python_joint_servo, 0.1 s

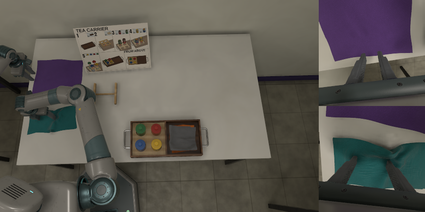R joints 89 -7 -107 81 92 -73 93, 537 169 14, 0 0 -100, -9 -100 0, 83. L joints 86 22 -90 52 88 -87 -67, 791 229 83, 0 -1 -100, -99 12 0, 33. Torso joints 695. Base. Camera 60 -456 1417, 32 -4 -95, -12 -99 0
right.servo_j([1.554, -0.130, -1.873, 1.414, 1.597, -1.274, 1.629])
right.gripper.move(0.083)
left.servo_j([1.506, 0.383, -1.564, 0.907, 1.535, -1.515, -1.162])
left.gripper.move(0.033)
torso.move(0.695)
base.move(0.000, 0.000, 0.000)

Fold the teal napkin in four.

right.servo_j([1.553, -0.117, -1.876, 1.429, 1.593, -1.271, 1.631])
left.servo_j([1.506, 0.382, -1.564, 0.906, 1.536, -1.516, -1.163])
